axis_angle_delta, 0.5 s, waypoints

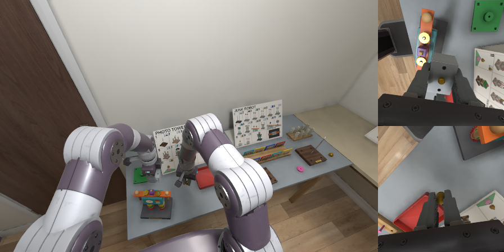R 417 -137 955, -1 0 -100, 51 86 0, 15. L 443 17 1056, -1 1 -100, 95 -30 -1, 42. Base. Head -17 43. Camera 23 -26 1739, 70 -21 -69, -29 -96 0

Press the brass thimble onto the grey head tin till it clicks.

right position: -0.1 0.1 0.0; gripper: 0.0
left position: 0.1 -0.3 -0.4; rotation: -0.18 -0.63 -0.76 0.7; gripper: 3.4
base: 0.0 0.0 0.0
head: 0.1 0.0
